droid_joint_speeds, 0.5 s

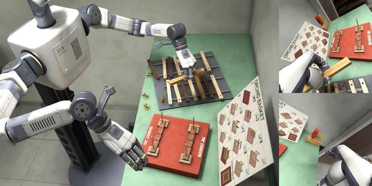R joints 106 61 -93 102 -105 71 -136, 599 -301 428, 0 0 -100, 100 0 0, 96, tips 15 -12 123, 21 106 124, 4 106 125, -13 107 122, -28 104 102. L joints 19 50 -12 107 66 -75 -16, 521 308 221, 0 0 -100, -79 62 0, 16, tips 15 -31 124, 23 -62 125, 6 -62 125, -10 -42 56, -22 -42 51. Torso joints 840. Base. Camera 968 -679 1198, -43 57 -70, 86 49 -12

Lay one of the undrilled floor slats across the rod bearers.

[0.00, 0.00, 0.00, 0.00, 0.00, 0.00, 0.00, 0.00, 0.000, 0.000, 0.000, 0.000, 0.000, 0.000, 0.000, 0.000, 0.000, 0.000, 0.000, 0.000, 0.000, 0.000, 0.000, 0.61, -0.56, -0.61, -0.38, 0.12, -0.26, -0.63, 0.99, 0.000, 0.000, 0.000, 0.000, 0.000, 0.000, 0.000, 0.000, 0.000, 0.000, 0.000, 0.000, 0.000, 0.000, 0.000, 0.000, 0.000, 0.000, 0.000]
